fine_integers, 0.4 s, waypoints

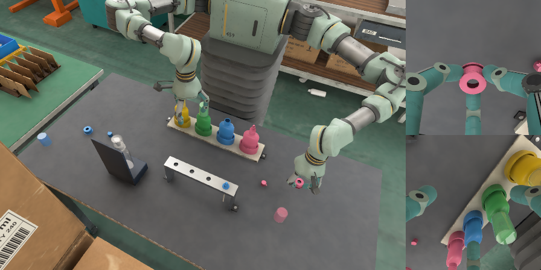R 468 -43 202, -1 0 -100, -100 -6 1, 90, tips 0 -53 147, 46 26 147, -46 27 147. L 480 392 67, 0 0 -100, 77 -64 0, 25, tips 0 20 146, 18 -11 146, -18 -10 146. Base. Camera 1012 274 861, -56 -26 -79, -44 90 1
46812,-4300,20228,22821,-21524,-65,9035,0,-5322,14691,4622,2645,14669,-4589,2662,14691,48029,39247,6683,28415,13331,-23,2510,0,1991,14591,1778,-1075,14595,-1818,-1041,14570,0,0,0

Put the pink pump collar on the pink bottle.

52908,-15630,16206,22918,-21429,77,9050,0,-5334,14707,4583,2638,14668,-4627,2672,14692,45030,32589,12238,19540,24603,-11,1036,0,1165,14255,745,-463,14093,-796,-453,14078,-5,8,-1
